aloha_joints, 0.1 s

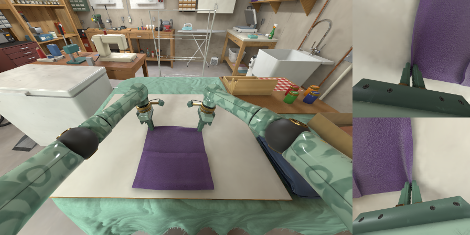R joints 84 14 -74 48 112 -103 -28, 630 -127 818, -7 16 -98, 100 2 -6, 5. L joints 77 9 -51 43 96 -114 -26, 639 132 818, -7 -16 -99, -100 -1 7, 8. Torso joints 258. Base. Head 0 42. Camera 184 0 1299, 74 0 -67, 0 -100 0
[1.342, 0.152, -0.896, 0.757, 1.677, -1.990, -0.452, 0.07, 1.458, 0.245, -1.298, 0.838, 1.952, -1.791, -0.482, 0.05, 0.258, 0.000, 0.000, 0.000, -0.001, 0.732]

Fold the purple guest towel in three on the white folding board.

[1.332, 0.159, -0.898, 0.777, 1.681, -1.995, -0.440, 0.07, 1.453, 0.255, -1.300, 0.861, 1.951, -1.790, -0.468, 0.06, 0.257, 0.000, 0.000, -0.001, -0.001, 0.732]
